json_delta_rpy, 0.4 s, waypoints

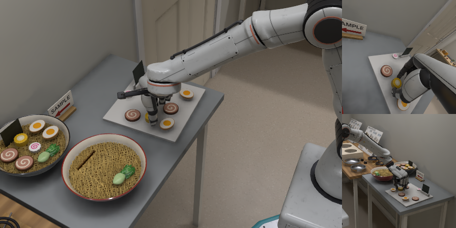R 657 18 36, 2 -1 -100, 60 -80 2, 19, tips 21 38 176, 22 95 178, 9 62 103, -14 57 91, -30 56 83. Camera 176 836 955, 32 -64 -70, -90 -44 -1

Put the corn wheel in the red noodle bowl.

{"arm": {"position": {"x": 0.9, "y": 2.8, "z": 25.4}, "rotation": {"roll": 0.0, "pitch": 0.0, "yaw": 2.3}, "grip": 0.03, "thumb": {"thumb_x": 0.6, "thumb_y": 5.3, "thumb_z": -1.3}, "index": {"index_x": 0.5, "index_y": -5.5, "index_z": -1.2}, "middle": {"middle_x": 0.1, "middle_y": 0.0, "middle_z": -6.8}, "ring": {"ring_x": 0.1, "ring_y": 0.2, "ring_z": -6.4}, "little": {"little_x": 0.7, "little_y": 1.5, "little_z": -5.5}}}
